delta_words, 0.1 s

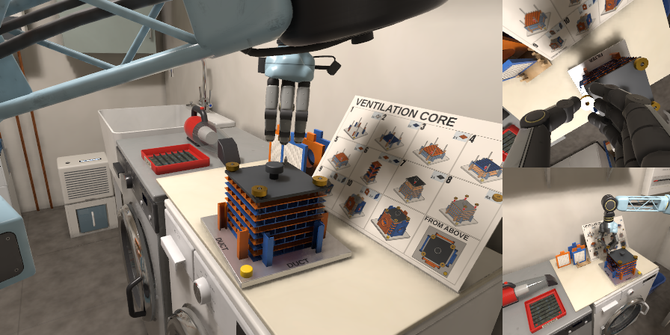R 79 181 695, -1 100 -6, -11 -6 -99, 21, tips 0 -21 175, 30 15 176, 0 23 178, -30 15 176. Base. Camera 402, 1 36 93, 100 -3 0

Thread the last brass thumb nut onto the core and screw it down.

R near 1 ccw 2 close 15t500507497i500500500m500487496r500501500 B500500500
